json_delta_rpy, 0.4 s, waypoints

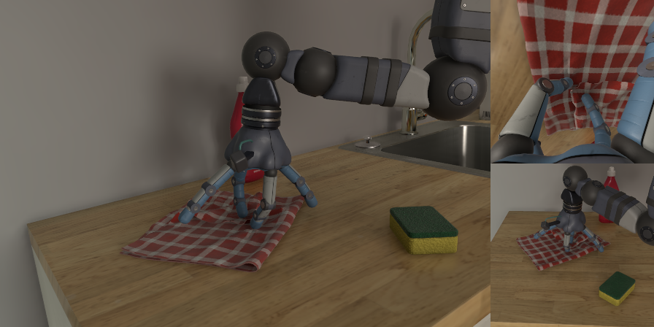R 260 -211 18, 11 -8 -99, -15 -99 7, 29, tips 0 -10 147, 115 0 129, 0 35 147, -114 0 129. Base. Camera 619 301 276, -55 -80 -26, -81 58 -7

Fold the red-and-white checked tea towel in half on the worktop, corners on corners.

{"arm": {"position": {"x": 0.2, "y": -7.3, "z": 2.1}, "thumb": {"thumb_x": 0.0, "thumb_y": 0.1, "thumb_z": 0.0}, "index": {"index_x": -0.5, "index_y": 0.0, "index_z": -0.3}, "middle": {"middle_x": 0.0, "middle_y": -0.7, "middle_z": -0.1}, "ring": {"ring_x": -0.1, "ring_y": 0.0, "ring_z": -0.1}}, "base": {"forward": -0.1, "left": 0.1, "turn_left": 0.0}}
